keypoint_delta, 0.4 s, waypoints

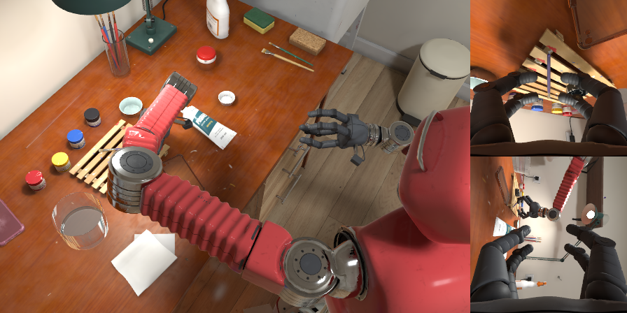R 228 947 725, -99 -14 1, 13 -98 -18, 56, tips 19 -36 147, 18 36 147, -18 35 147, -18 -36 147. L -210 1074 755, -46 89 -4, 8 0 -100, 32, tips 19 24 131, 18 -24 131, -18 -24 131, -18 24 131. Camera 1122, 3 83 55, 100 -4 0

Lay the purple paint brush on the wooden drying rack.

R500500500500504500501495499t500500500i500500500m500500500r500500500 L531431479501500488500500512t500508500i500493500m500492500r500507500
